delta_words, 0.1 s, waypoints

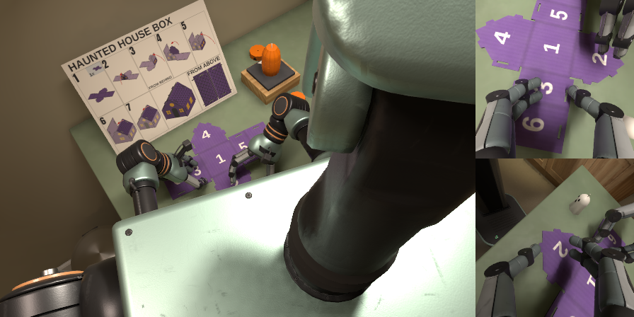R -21 902 453, -51 72 -47, -86 -42 29, 44, tips 0 -30 145, 12 30 146, -12 30 146. L -154 907 484, 43 85 29, 60 -3 -80, 40, tips 0 30 145, 12 -29 146, -12 -26 145. Base. Camera 931, -4 86 50, 100 4 0

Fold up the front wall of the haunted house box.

R left 10 away 3 tipaway 0 open 2t500498501i500500500m500500500 L right 3 down 10 near 4 tipnear 1 open 2t500500500i500500500m500493504 B500500500
